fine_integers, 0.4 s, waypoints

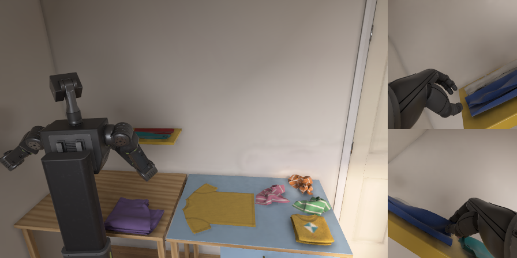R 571 -34 1202, 80 22 -55, 58 -9 81, 0, tips 12 34 105, 17 42 105, 3 39 105, -11 38 102, -23 40 92. L 601 257 1236, 57 -35 -74, -78 5 -62, 26, tips 13 -20 104, 20 -59 105, 6 -58 105, -8 -34 55, -18 -33 50. Base. Camera -1212 -596 1906, 93 2 -36, 1 -100 -5
57061,-3412,120248,16846,17258,11137,0,1223,3370,10530,1665,4201,10538,318,3878,10541,-1069,3775,10235,-2319,3995,9185,60067,25710,123623,-17590,21014,-9953,2624,1253,-1960,10427,2013,-5865,10514,570,-5824,10511,-832,-3365,5528,-1817,-3305,5023,0,0,0

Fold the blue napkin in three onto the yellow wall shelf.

56994,-3410,120203,16782,17212,11190,0,1442,5194,9814,1689,3166,10111,395,3370,10249,-1069,3769,10236,-2267,4020,9172,59990,25454,123956,-17766,21140,-9782,2613,1229,-1890,10407,2088,-5943,10536,572,-5820,10514,-837,-3365,5530,-1778,-3283,4967,-9,2,1
